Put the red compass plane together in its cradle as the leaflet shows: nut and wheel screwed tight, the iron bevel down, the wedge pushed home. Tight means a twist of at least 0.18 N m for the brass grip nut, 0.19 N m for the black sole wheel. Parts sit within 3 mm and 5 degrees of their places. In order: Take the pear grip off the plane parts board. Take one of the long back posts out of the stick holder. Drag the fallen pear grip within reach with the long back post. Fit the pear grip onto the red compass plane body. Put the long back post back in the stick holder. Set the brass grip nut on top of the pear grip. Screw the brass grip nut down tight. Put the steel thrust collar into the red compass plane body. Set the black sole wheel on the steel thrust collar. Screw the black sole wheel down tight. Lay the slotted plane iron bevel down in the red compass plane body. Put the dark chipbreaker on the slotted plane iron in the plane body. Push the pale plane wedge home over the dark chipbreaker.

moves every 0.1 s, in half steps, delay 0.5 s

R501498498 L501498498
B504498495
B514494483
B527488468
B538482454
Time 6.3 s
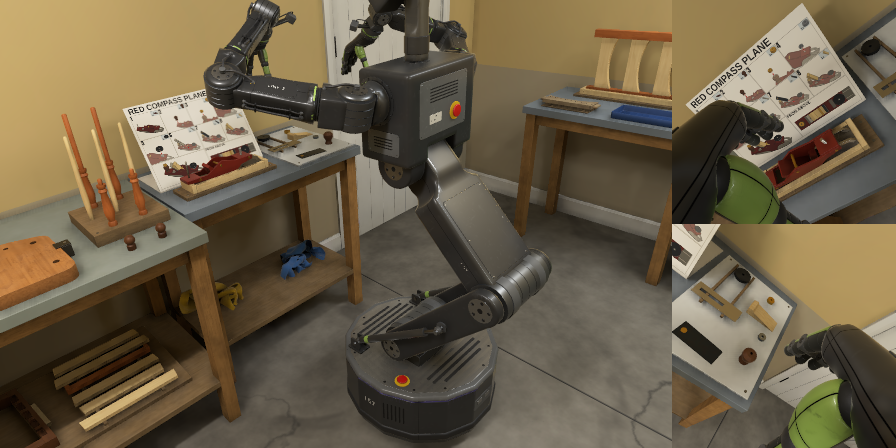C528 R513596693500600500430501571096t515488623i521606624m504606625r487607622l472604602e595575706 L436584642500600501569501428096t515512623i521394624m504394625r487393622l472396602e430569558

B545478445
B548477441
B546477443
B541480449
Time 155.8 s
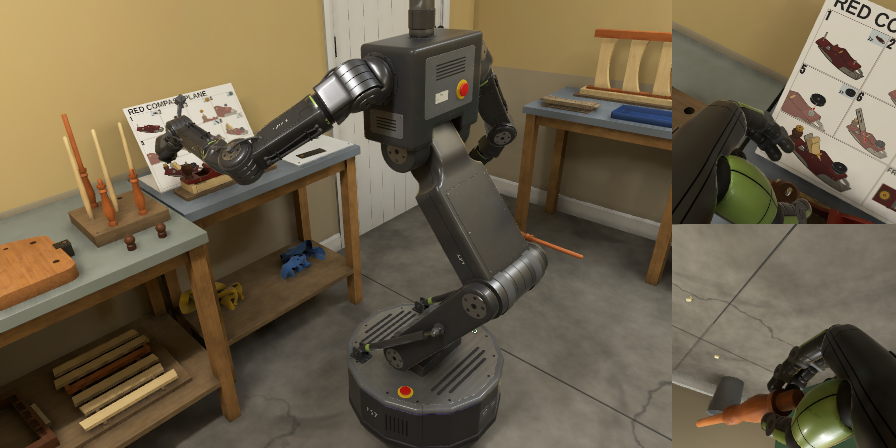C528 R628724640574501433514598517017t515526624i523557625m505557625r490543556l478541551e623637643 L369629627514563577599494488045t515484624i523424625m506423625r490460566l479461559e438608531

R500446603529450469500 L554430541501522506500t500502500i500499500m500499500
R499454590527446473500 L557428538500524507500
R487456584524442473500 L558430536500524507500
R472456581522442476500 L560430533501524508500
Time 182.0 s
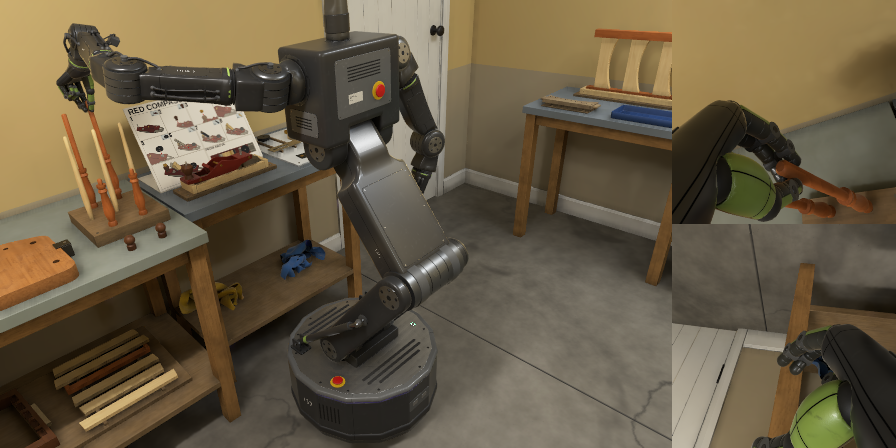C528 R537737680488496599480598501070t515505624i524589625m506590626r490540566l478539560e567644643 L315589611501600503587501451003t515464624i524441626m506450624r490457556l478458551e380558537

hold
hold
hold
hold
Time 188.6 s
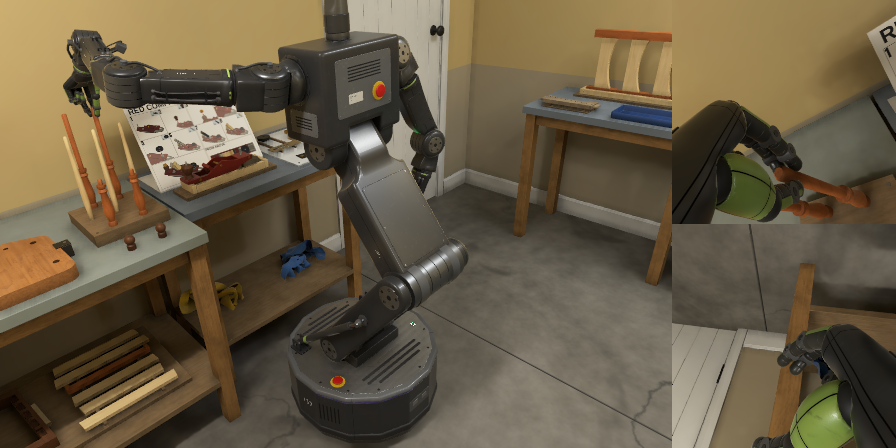C528 R537737680488496599479598501070t515505624i524589625m506590626r490540566l478539560e567644643 L319592612499600500578501438007t515466625i524445626m506443626r491460562l479461556e380560536

L503498502500462500500
L503498500500462500500
L502498501499462502500e499488519
L502498501499462502500
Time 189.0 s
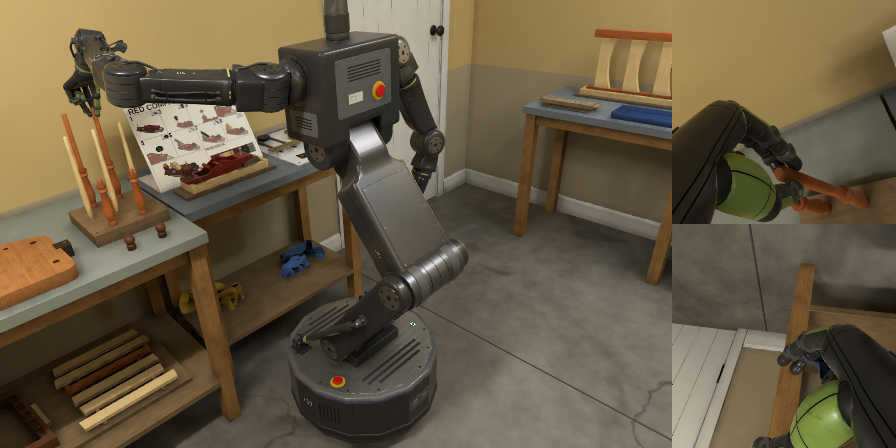C528 R537737680488496599479598501070t515505624i524589625m506590626r490540566l478539560e567644643 L319592612500600500585500448007t515466625i524445626m506443626r490459561l478460555e380559536

L502498501500464500500
L503498500500468500500
L503496500497472500500
L502498501497478500500
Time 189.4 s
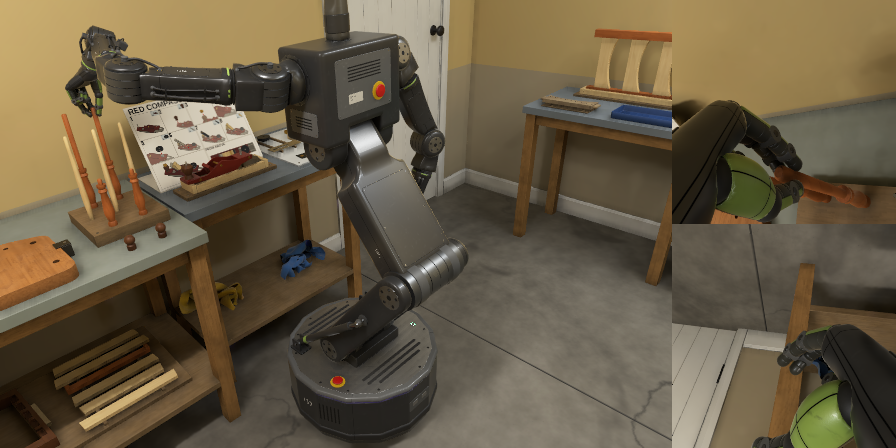C528 R537737680488496599479598501070t515505624i524589625m506590626r490540566l478539560e567644643 L319592612500600500597500474007t515466625i524445626m506443626r490459561l478460555e380558540

L502498501500484500500
hold
hold
hold
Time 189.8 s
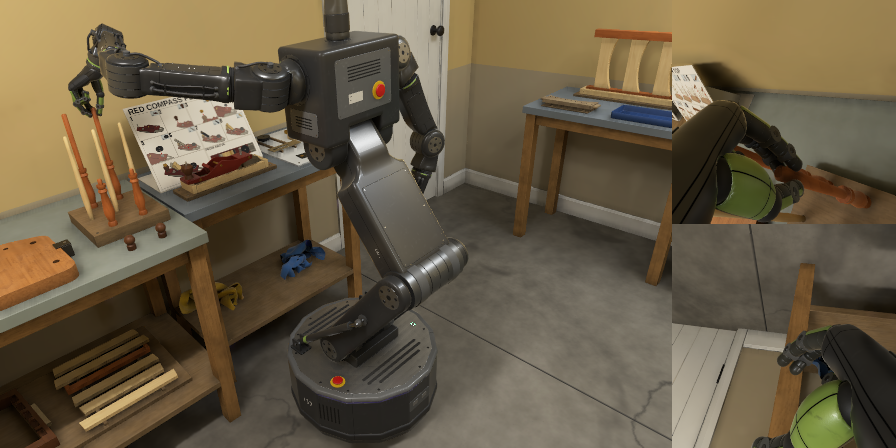C528 R537737680488496599480598501070t515505624i524589625m506590626r490540566l478539560e566643643 L319592612499600500600501501006t515466625i524445626m506443626r490459561l478460555e379556544

Lt500498499i500501499m500502499
Lt499500500i500501500m500501500
Lt500502500i500498500m500498500
Lt500504500i500495500m500495500
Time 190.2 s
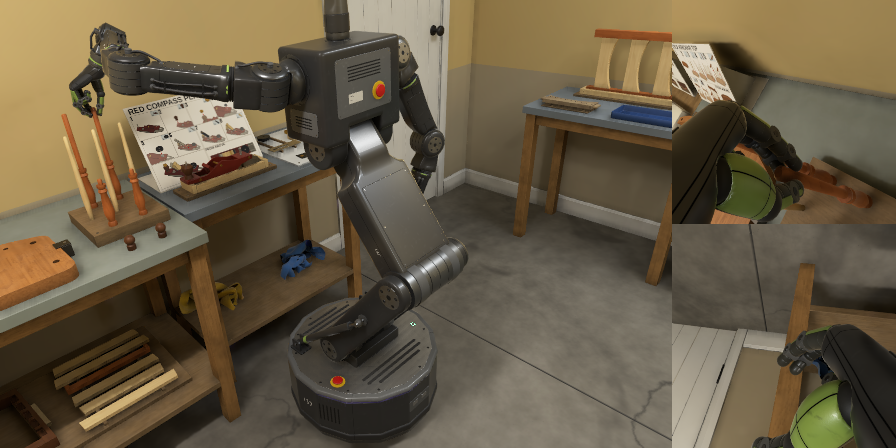C528 R537737680488496599479598501070t515505624i524589625m506590626r490540566l478539560e566643643 L319592612500600500599500513006t515466625i524445626m506443626r490459561l478460555e379556548

Lt500510500i500488500m500489500r500500501l500500501
Lt500515500i499481500m500483500r500500502l500501502
Lt500511500i500485500m500487500l501501503
Lr500500502l501501503
Lr500500502
Lr500500502
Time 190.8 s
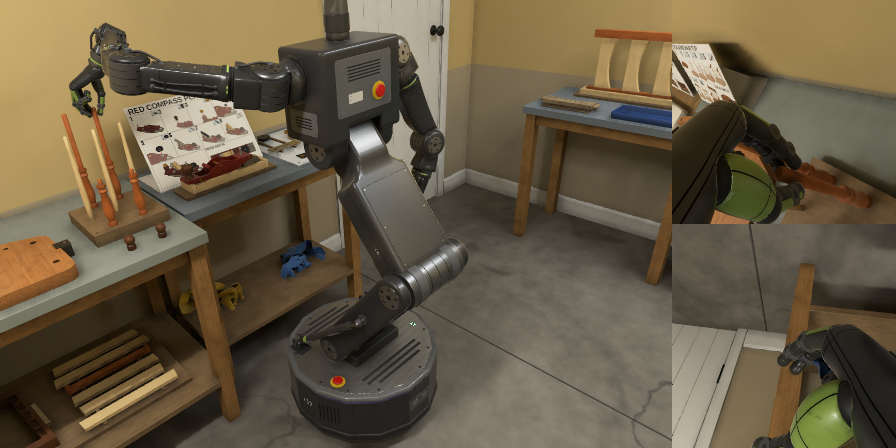C528 R537737680488496599479598501070t515505624i524589625m506590626r490540566l478539560e567643643 L319592612500600500599500513016t515470625i524440626m506438626r490459561l478460555e379556548

Lr500500502l500500501
Lt500499500
hold
hold
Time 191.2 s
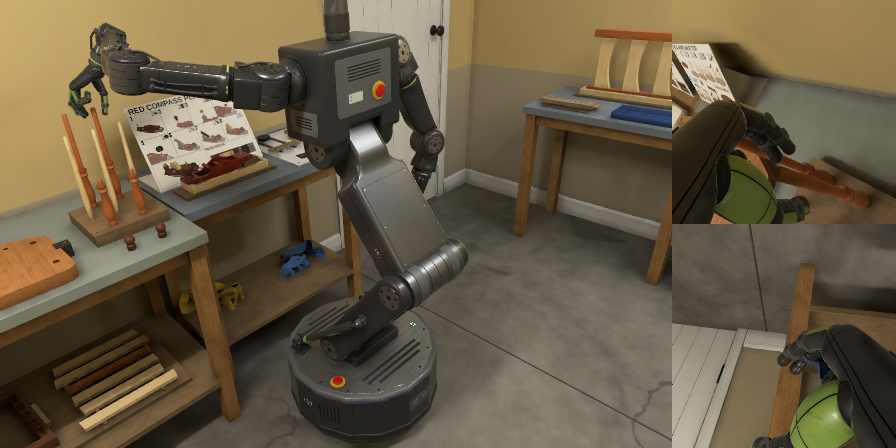C528 R537737680488496599480598501070t515505624i524589625m506590626r490540566l478539560e567643643 L319592612500600500599500513040t515481625i524426626m506426626r490459563l479461558e379556548

hold
hold
L502482501
L502466501
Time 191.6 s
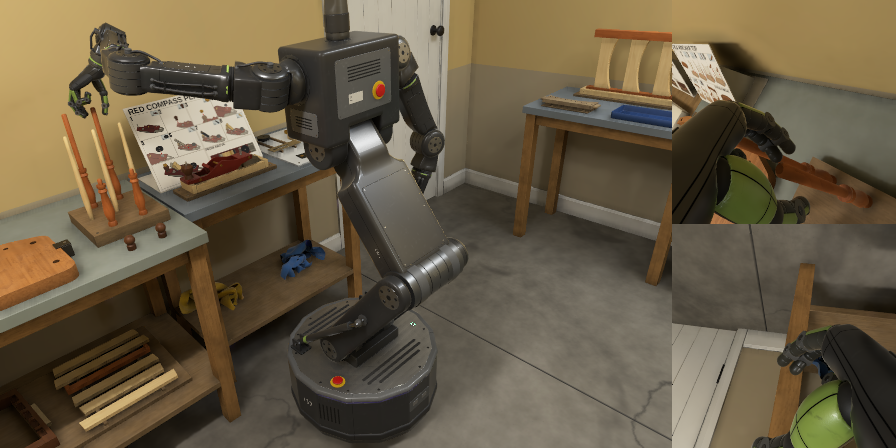C528 R537737680488496599480598501070t515505624i524589625m506590626r490540566l478539560e567643643 L319592612500600500599500513040t515481625i524426626m506425626r490459565l478461559e379556548

L503446502e506474509
L504432501
L510414503500502500500
L523410509500506500500
L555438522500518500500
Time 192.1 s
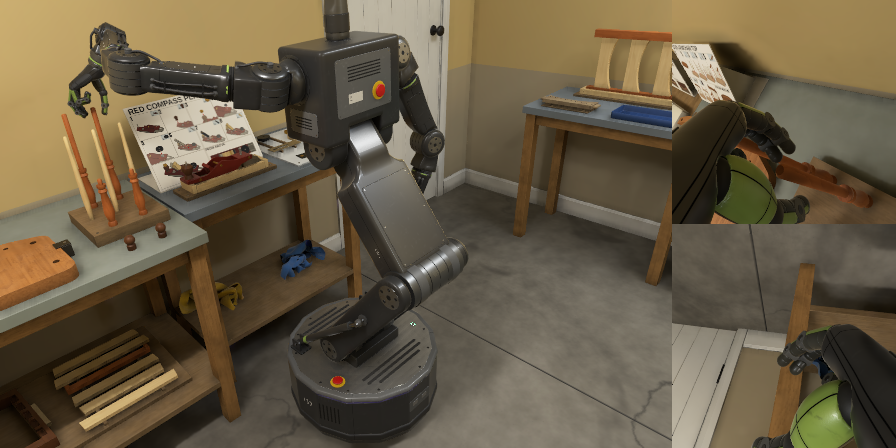C528 R537737680488496599480598501070t515505624i524589625m506590626r490540566l478539560e567643643 L319591611500600500599500513040t515481625i524426626m506425626r490459566l478461559e379555548

L588472536500530500500e505488479
L601490538500534500500e503494475
L604496540500536500500e503496482
L602512543498536499500e501502488
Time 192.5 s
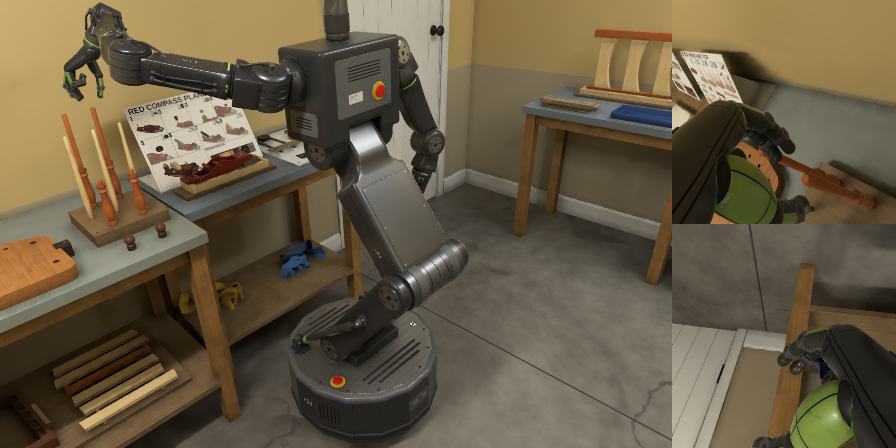C528 R537737680488496599479598501070t515505624i524589625m506590626r490540566l478539560e567644643 L319577612500600500599500512040t515481625i524426626m506425626r490459566l478461559e380549550

L598528545498534499500e498508496
L595538546500534497500e496510502
L592542546500534497500e495512507
L591544545501532498500e495512514
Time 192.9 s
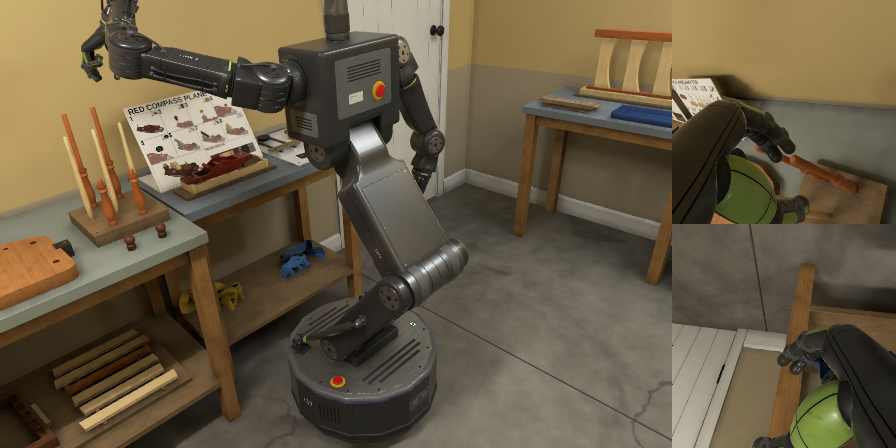C528 R537737680488496599480598501070t515505624i524589625m506590626r490540566l478539560e567643643 L335569618499600500600501493040t515480625i524425626m506425626r490459566l478461559e382546548

L591546545501532498500e496508519
L591548545501532498500
L588550546501530498500
L582558544501526498500
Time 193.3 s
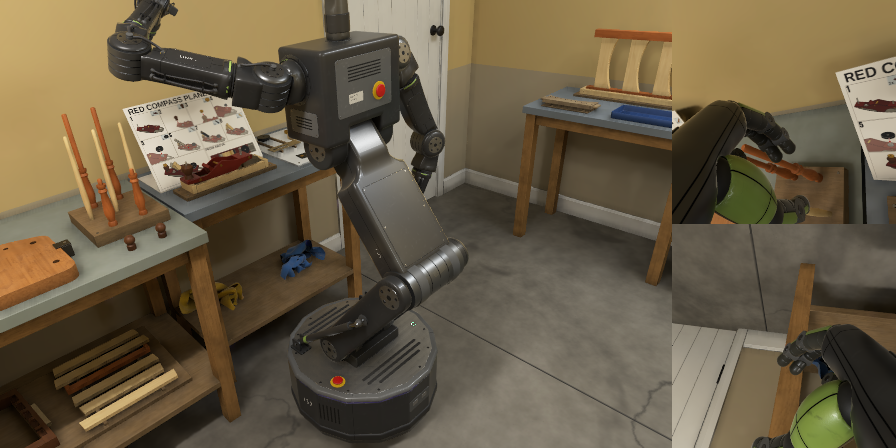C528 R538737680488496599479598501070t515505624i524589625m506590626r490540566l478539560e567643643 L357574628499600499595501468040t515480625i524425626m506425626r490459566l478461559e381547547

L576562542498522499500
L565556536500518500500e499510543
L553546528501516498500
L538532520501512498500
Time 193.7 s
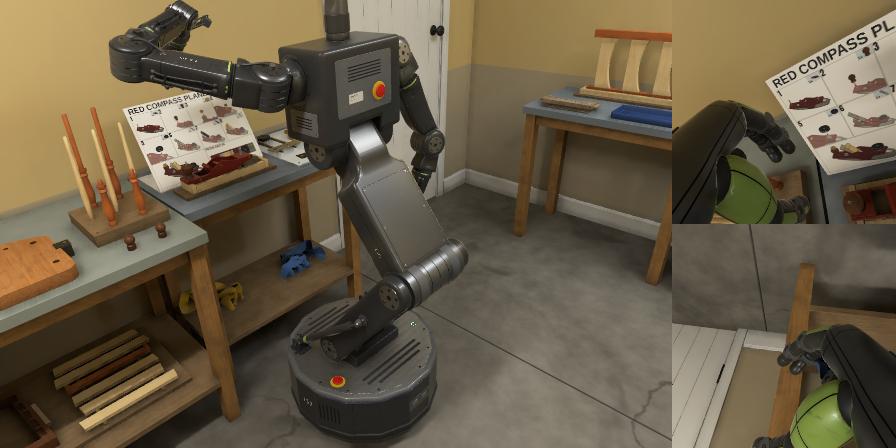C528 R537737680488496599479598501070t515505624i524589625m506590626r490540566l478539560e567643643 L377584638499600500584501446040t515480625i524425626m506425626r490459566l478461559e380549551

L525522513500508500500
L514510505
L504502501
hold
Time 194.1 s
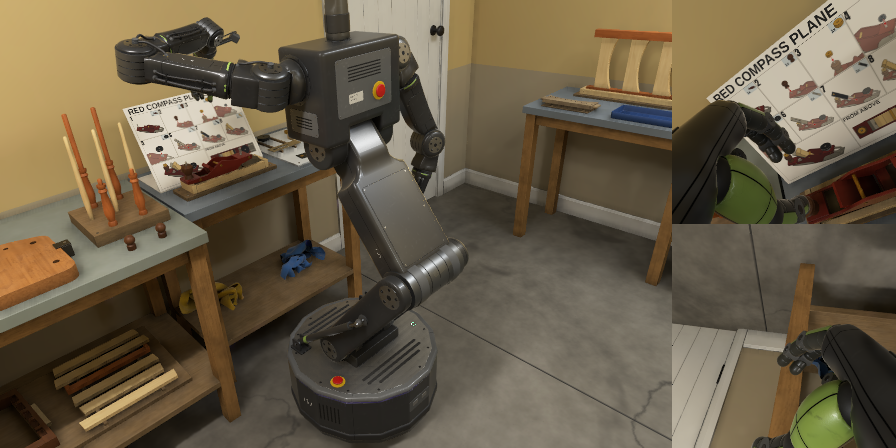C528 R537737680488496599479598501070t515505624i524589625m506590626r490540566l478539560e567643643 L394598648499600500572500431040t515480625i524425626m506425626r490459566l478461559e380552562

hold
hold
hold
L498500499
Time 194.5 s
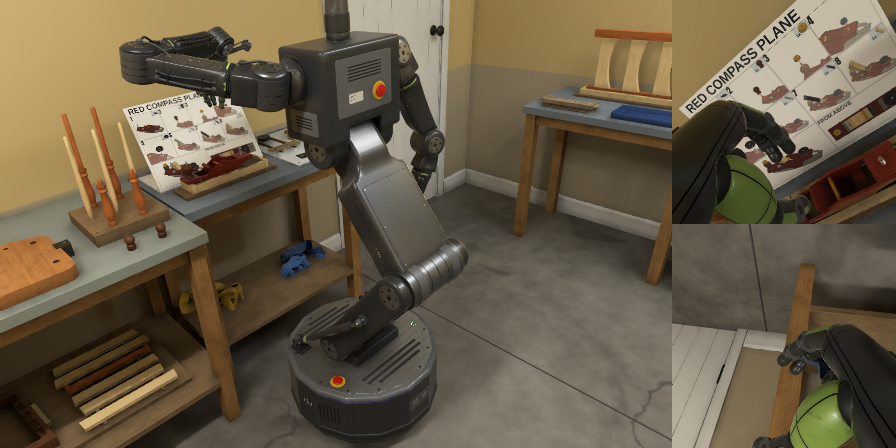C528 R537737680488496599479598501070t515505624i524589625m506590626r490540566l478539560e567643643 L399602651499600500569500427040t515480625i524425626m506425626r490459566l478461559e380554565

hold
L498500499
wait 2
R500500500
R500508500e502510501 L501508498e501508498
R500524500e502526501 L501524498e501524498
R500540500e498540499 L501540498e500540500
R500550500e491548496 L500548500e500546500
R500552500e489548495 L500550500e500548500
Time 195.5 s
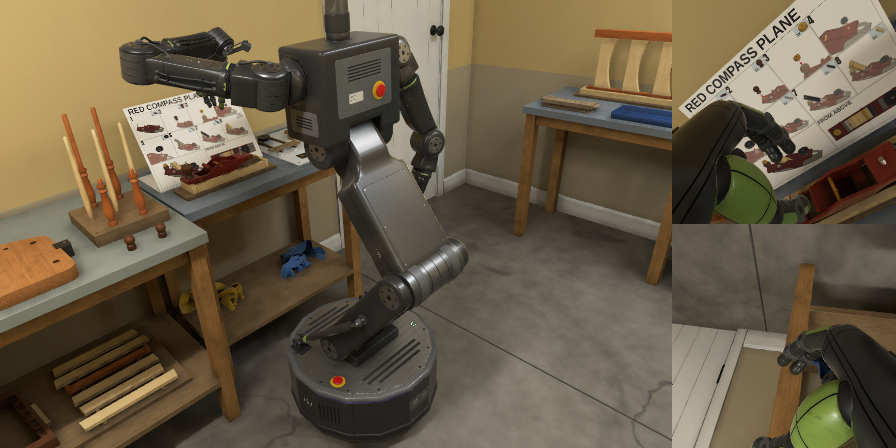C528 R537737680488496599479598501070t515505624i524589625m506590626r490540566l478539560e567643643 L399603650500600500569500427040t515480625i524425626m506425626r490459566l478461559e380554565

R500544497e497544498 L500544500e500544500
R500532500e509536504 L500532500e501538498
R500518500e519524508 L500516500e501526498
Re511510505
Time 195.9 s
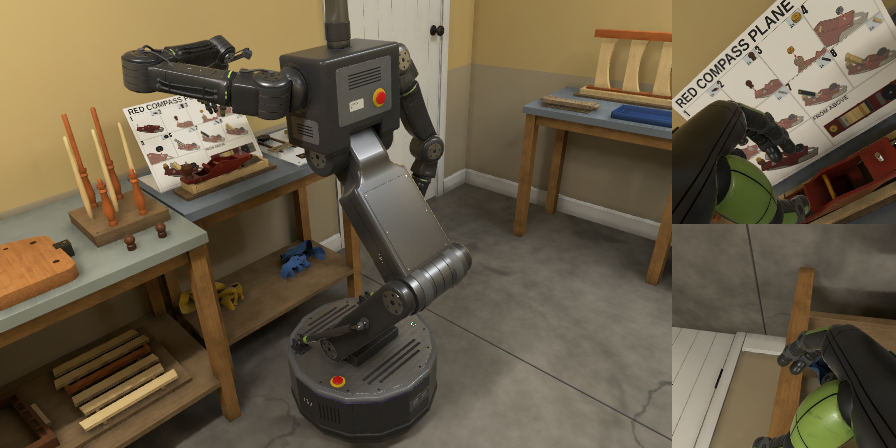C528 R537744681488496599479598501070t515505624i524589625m506590626r490540566l478539560e566649643 L399609650500600500569500427040t515480625i524425626m506425626r490459566l478461559e380559565

hold
hold
hold
hold
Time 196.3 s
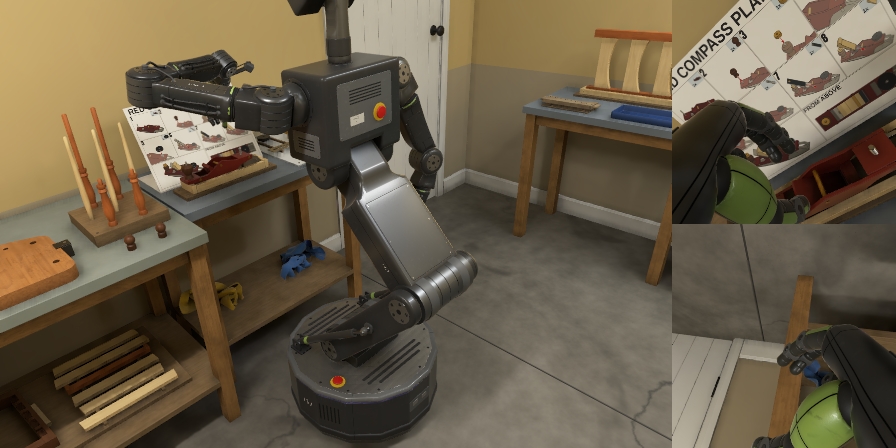C528 R537753681488496599479598501070t515505624i524589625m506590626r490540566l478539560e565658642 L399618650500600500569500427040t515480625i524425626m506425626r490459566l478461559e380568565

B501497500
B502488500
R502500501 L502500501 B504475499
B507463499
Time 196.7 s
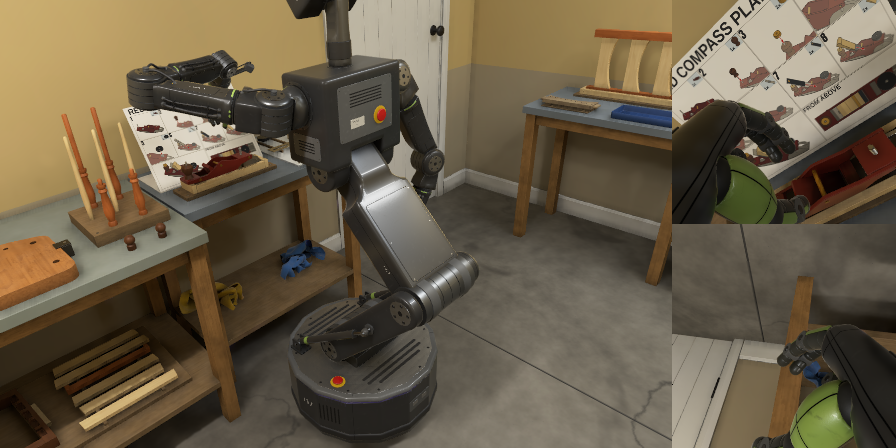C528 R537753680488496599479598501070t515505624i524589625m506590626r490540566l478539560e567660643 L399618650500600500569500427040t515480625i524425626m506425626r490459566l478461559e380569565

B509453499
B510446498
B510441498
B511439498
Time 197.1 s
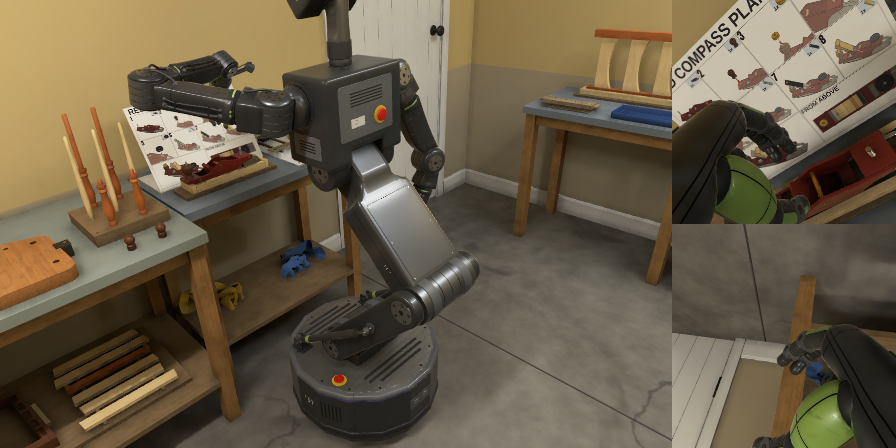C528 R539753683488496599480598502070t515505624i524589625m506590626r490540566l478539560e568660645 L400618652500600500569500428040t515480625i524425626m506425626r490459566l478461559e381569566

B511440499
B510443499
B509448499
B508456498
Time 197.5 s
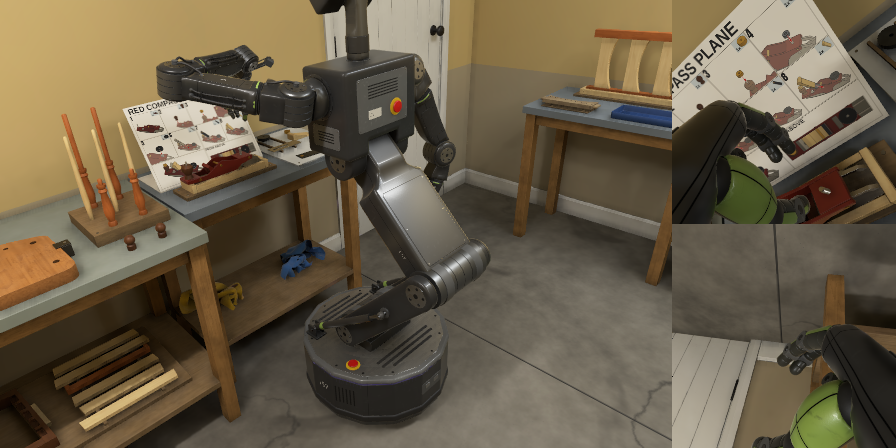C528 R553753700489496599479598501070t515505624i524589625m506590626r490540566l478539560e580660660 L414618671500600500568500427040t515480625i524425626m506425626r490459566l478461559e392569583

B506466499
B504478499
B502490500
hold
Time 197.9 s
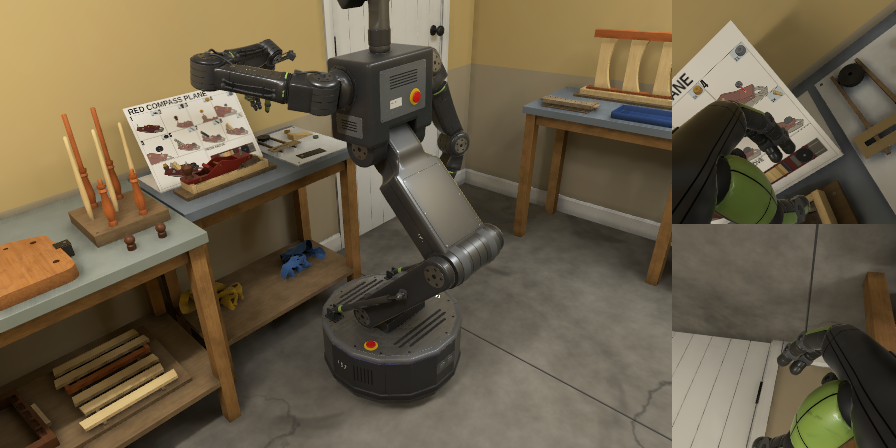C528 R569754721489496599479598501070t515505624i524589625m506590626r490540566l478539560e596660681 L430618693499600500568500427040t515480625i524425626m506425626r490459566l478461559e408570604

hold
hold
hold
hold
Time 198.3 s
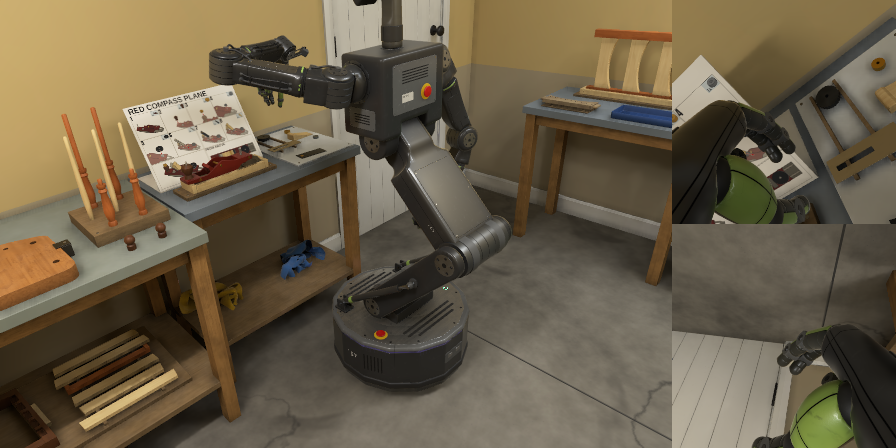C528 R577754732489496599479598501070t515505624i524589625m506590626r490540566l478539560e606660694 L439618704499600499568500427040t515480625i524425626m506425626r490459566l478461559e418570617

hold
hold
L498506516500502500500t500501500i500499500m500499500
L499514536
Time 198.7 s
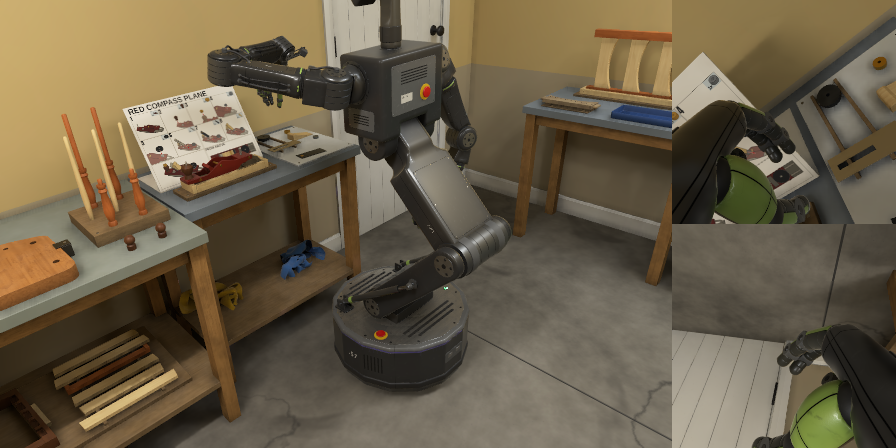C528 R577753732489496599480598502070t515505624i524589625m506590626r490540566l478539560e606660694 L438618703500600500568500427040t515480625i524425626m506425626r490459566l478461559e418570618

L501522557500504500500
L503528576500506500500
L501538594500508500500
L499542608500510500500
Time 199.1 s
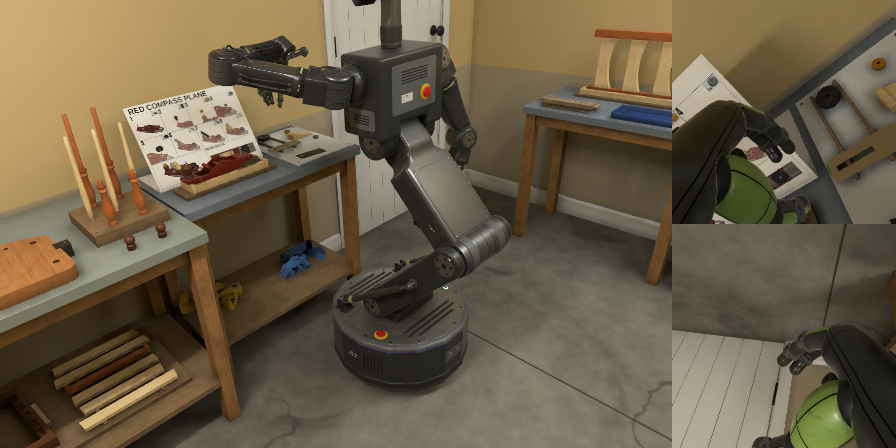C528 R577753732489496599479598501070t515505624i524589625m506590626r490540566l478539560e606660694 L438618704500600500568500427040t515480625i524425626m506425626r490459566l478461559e418570618

L500544613503510500500e534528590
L500544613503508500500e542524589
L500546613502508501500
L500546613502510501500
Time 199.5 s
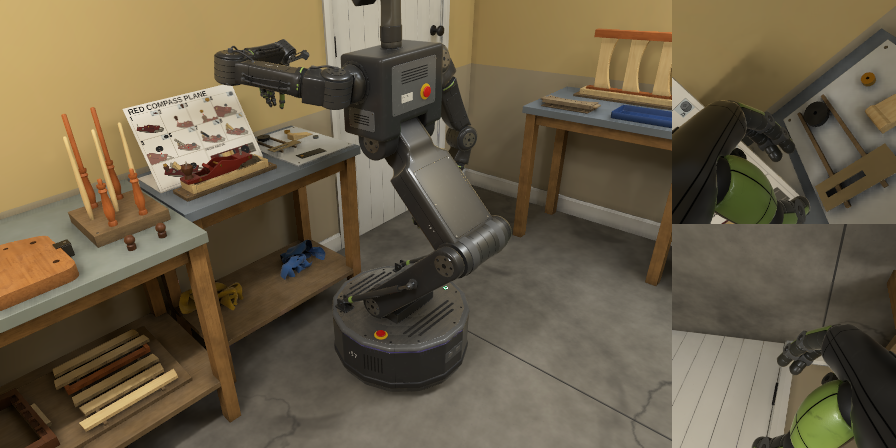C528 R577753732489496599479598501070t515505624i524589625m506590626r490540566l478539560e606660694 L438624718500600499565500424042t515481625i524425626m506424626r490459566l478461559e420572628

L501554609503510500500
L502562597503508500500
L500566569503504502500
L498566540503502502500
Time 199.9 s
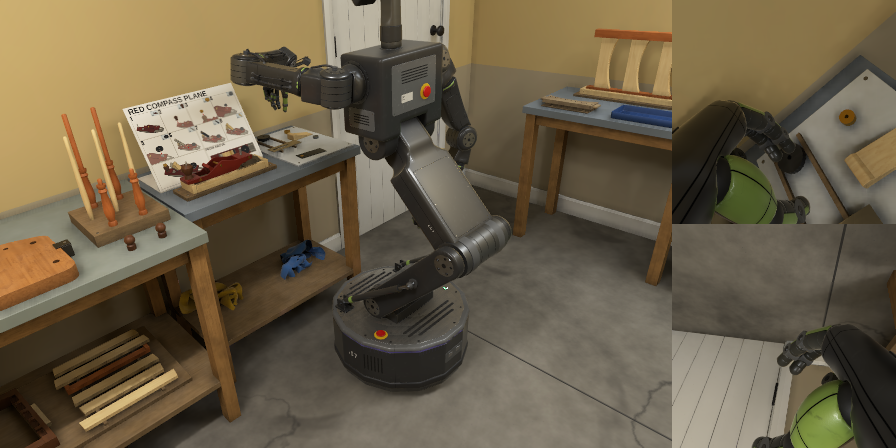C528 R577754732489496599479598501070t515505624i524589625m506590626r490540566l478539560e606660694 L438634743500600499560499420042t515481625i524425626m506424626r490459566l478461559e427578648

L499558519
L499546509
L498530503
L499516502
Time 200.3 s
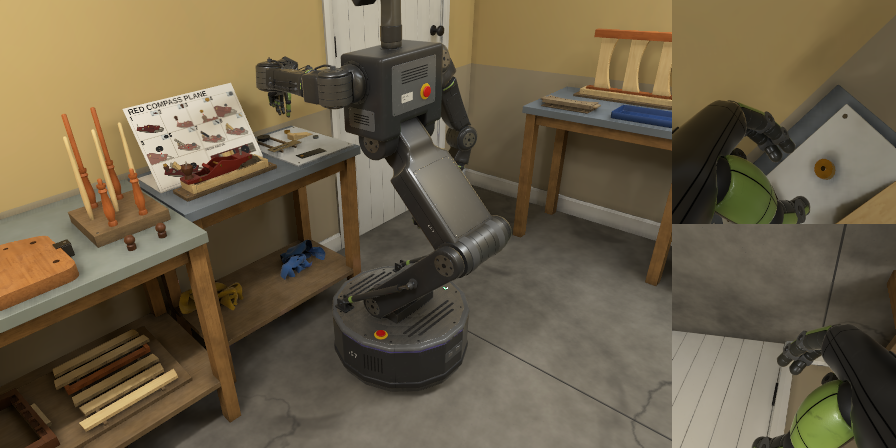C528 R577754732489497599479598501070t515505624i524589625m506590626r490540566l478539560e606660694 L438647765501600499554498416042t515481625i524425626m506424626r490459566l478461559e442588667

L500506500
hold
hold
hold
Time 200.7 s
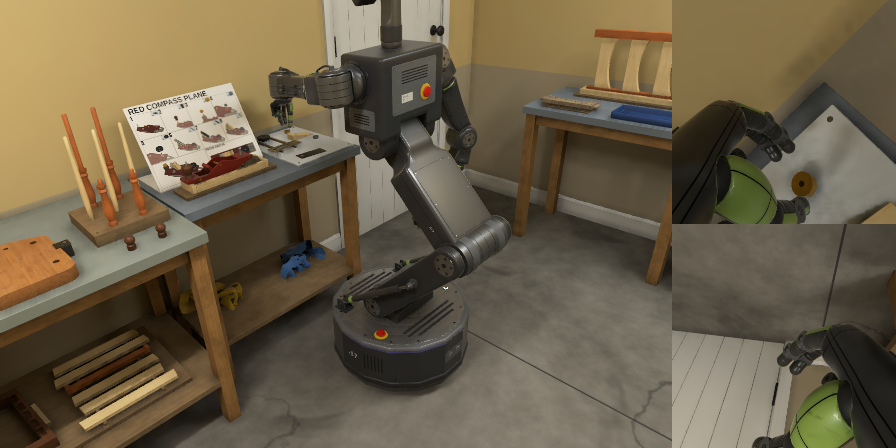C528 R577754732489496599479598501070t515505624i524589625m506590626r490540566l478539560e606660694 L438659770500600499554499416042t515481625i524425626m506424626r490459566l478461559e451597673

hold
hold
hold
L498496496
hold
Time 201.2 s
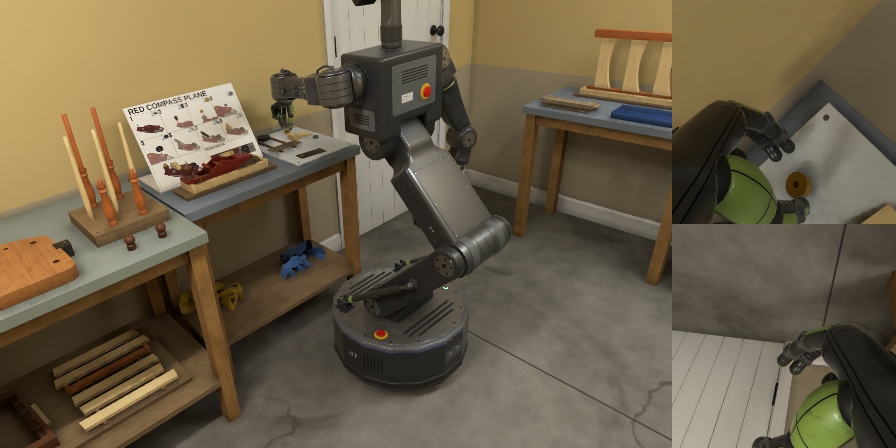C528 R577754732489496599479598501070t515505624i524589625m506590626r490540566l478539560e606660694 L438660770500600500554500416042t515481625i524425626m506424626r490459566l478461559e452599674

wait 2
L500500497t500496499i500502499m500502499
L499500492t500494499i500503499m500503499r500500498l501500498
L498502489t500497500i500501500m500501500r500501500l501500500
L497504490t500497500i500501500m500501500r500500499l500500499
L499508494t500502500i500499500m500499500r500500502l500500501
L500508497501500498500i500501500m500501500r500500501
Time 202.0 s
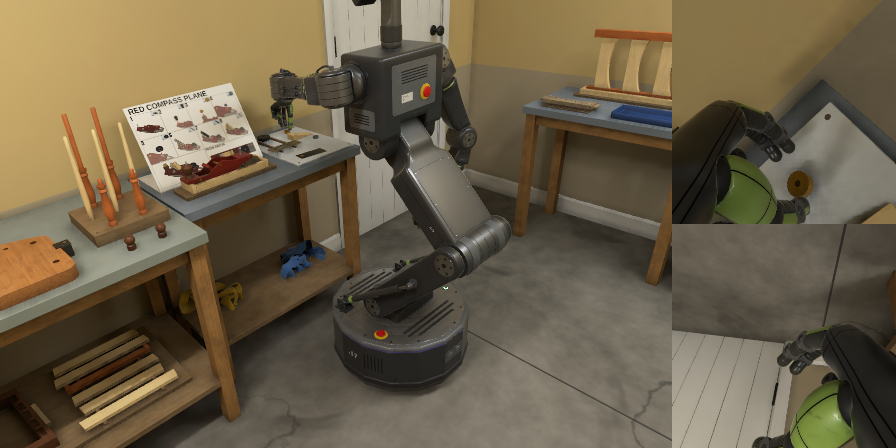C528 R577754732489496599479598501070t515505624i524589625m506590626r490540566l478539560e606660694 L438660770500600500554500416042t515481625i524425626m506424626r490459566l478461559e452599673

L501508498t500502500
L500508497
L500508497m500501500
L498508499
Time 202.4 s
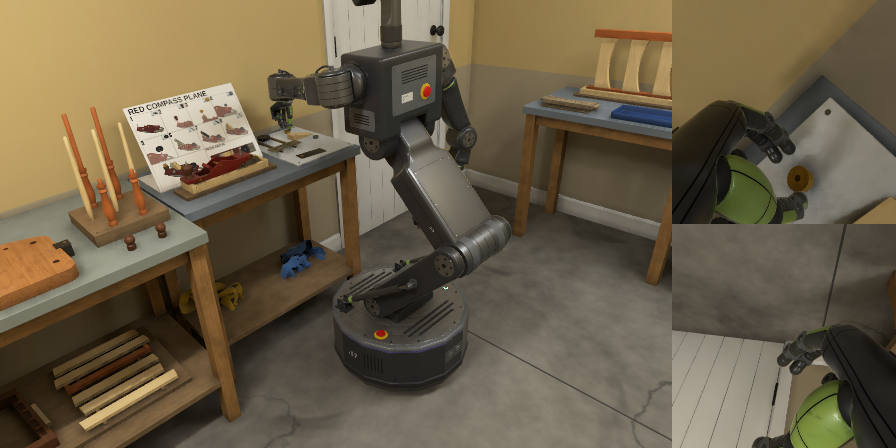C528 R577754732489496599479598501070t515505624i524589625m506590626r490540566l478539560e606660694 L438661768500600500554500416036t515477624i524426625m506426625r490460565l479461559e450599672

L498508499
L501508498
L501508498
L500498497
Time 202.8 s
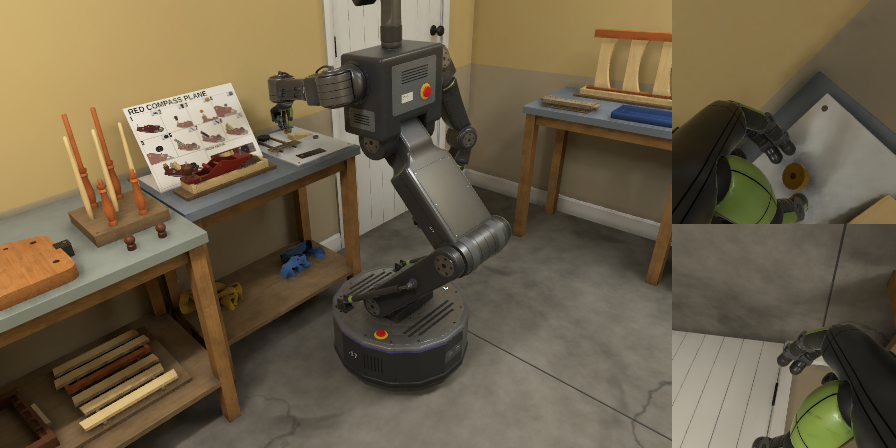C528 R577754732489496599479598501070t515505624i524589625m506590626r490540566l478539560e606660694 L438663768500600500554500416036t515479624i524427625m506427625r490460566l479461559e450600672

hold
hold
hold
hold
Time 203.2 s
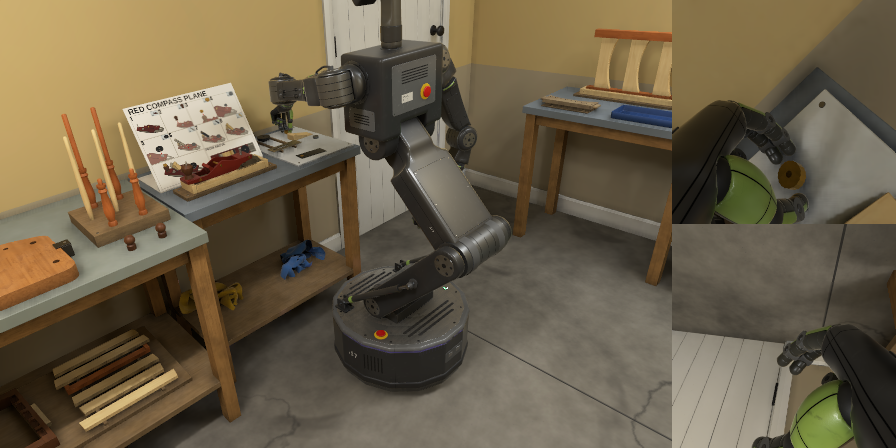C528 R577754732489496599479598501070t515505624i524589625m506590626r490540566l478539560e606660694 L437666768500600500554500416036t515479624i524428625m506428625r490460566l479461559e451602672

hold
L501498498
hold
hold
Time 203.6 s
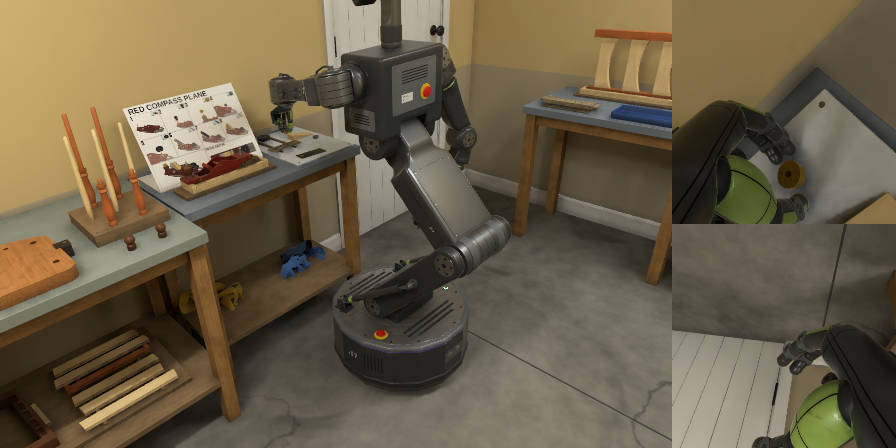C528 R577754732489496599479598501070t515505624i524589625m506590626r490540566l478539560e606660694 L437665768500600500554500416036t515479624i524427625m506428625r490460566l479461559e451602672

hold
Lt500489500i500511500m500511500
hold
Lt500489500i500512500m500511500
Lt500499499i499500499m500500499
Lt501493498i499501499m500501498r500500498l500500498
Lt501487496i499503498m500504497r500500497l501500497
Li499505498
Lt501488496i499507498m500507498r500500497l501499497
Lt501488497r500500497
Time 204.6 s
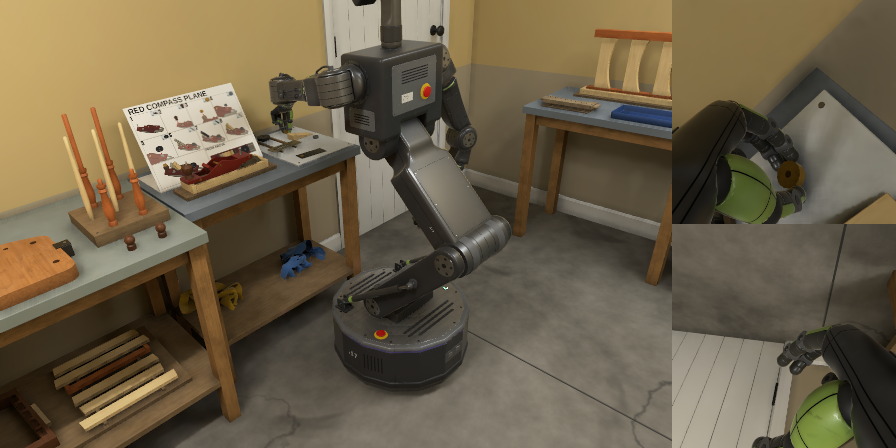C528 R577754732489496599479598501070t515505624i524589625m506590626r490540566l478539560e606660694 L438665768500600500554500416020t515472625i524436626m506436626r490460566l479461559e451602672

Ll500500498
Lr500500497l500500498
L500490497l500500498
L500476497
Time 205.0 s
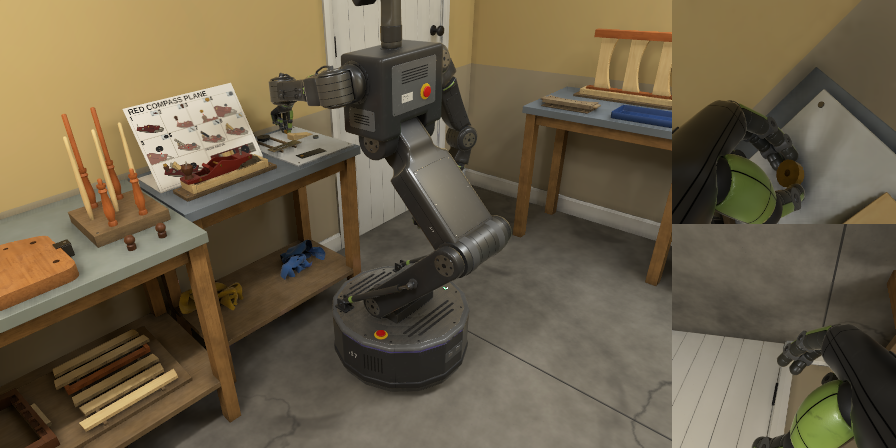C528 R577754732489496599479598501070t515505624i524589625m506590626r490540566l478539560e606660694 L438666768500600500554500416019t515470624i524435625m506436625r490460563l479461557e451602672

L498456496r500499498l500499498
L499436494
L494426474500498500500
L488424437500494500500i499506499r500499499l500499499
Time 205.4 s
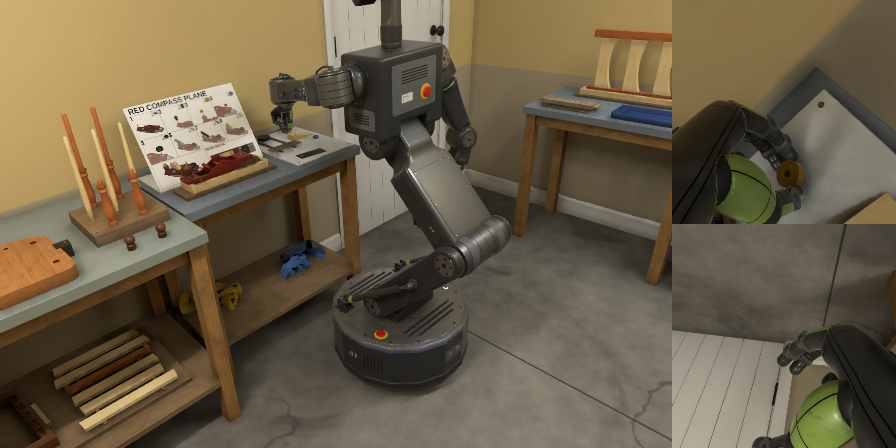C528 R577754732489496599479598501070t515505624i524589625m506590626r490540566l478539560e606660694 L438666768500600500554500416019t515470624i524436625m506436625r490460560l479460554e451602672

L481434406500490500500
L478452383500488500500
L477464373498488499500r499499499
L477470371498486499500
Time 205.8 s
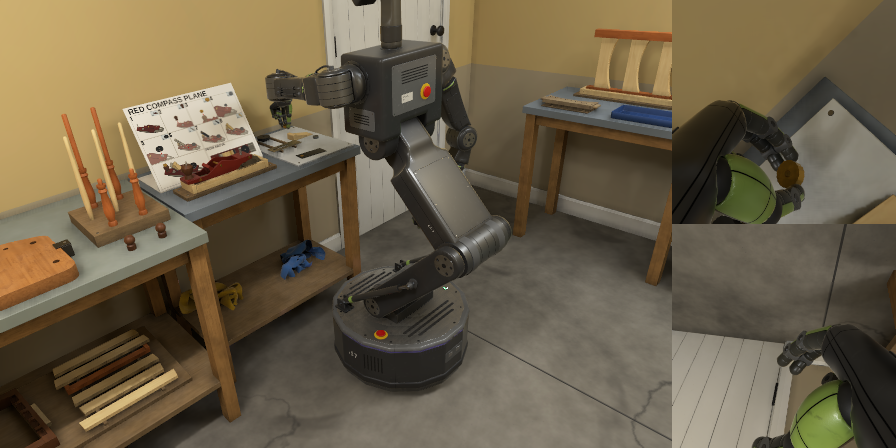C528 R577754732489496599479598501070t515505624i524589625m506590626r490540566l478539560e606660694 L437657768500600500554500416019t515470624i524436625m506436625r490459558l478459552e448597671

L476470372498486499500
L474472371498488499500e457478391
L471472371498488499500e467476388
L465476374498486499500e477484388
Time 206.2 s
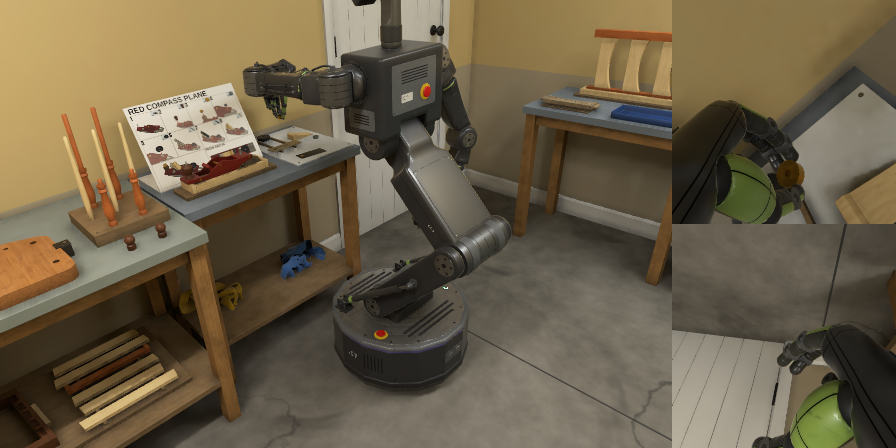C528 R577753732489496599479598501070t515505624i524589625m506590626r490540566l478539560e606660694 L434644750499600501559501419019t515470624i524436625m506436625r490458557l478458551e431589655

L452480377497486498500
L438486384497486498500
L426490391498486499500
L422492395497488500500
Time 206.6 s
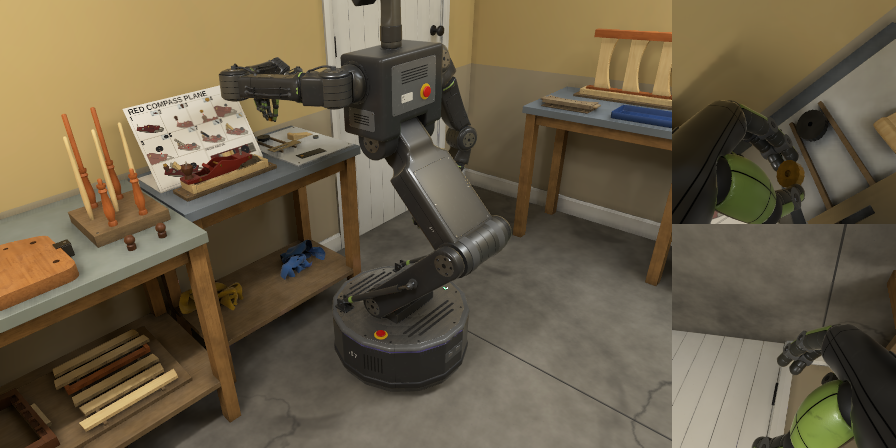C528 R577753732489496599479598502070t515505624i524589625m506590626r490540566l478539560e606660694 L428637719499600502568502426019t515470624i524436625m506436625r490458556l478458551e417584625

L420494399497488500500e521500392
L420494399498486499500e527500397
L420492399500486500500
L419492400500488500500
